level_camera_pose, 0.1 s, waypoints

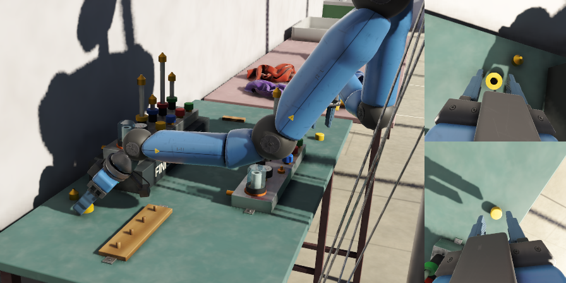R 386 597 1799, -4 99 13, 96 0 27, 46. L -296 634 1240, -62 76 16, 24 -1 97, 52. Base. Camera 655, 1 35 94, 100 -3 0
R597649700496599513596500527046 L426659560438576516524499597052 B500500500

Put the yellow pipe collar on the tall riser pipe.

L426658560438577516525500597021
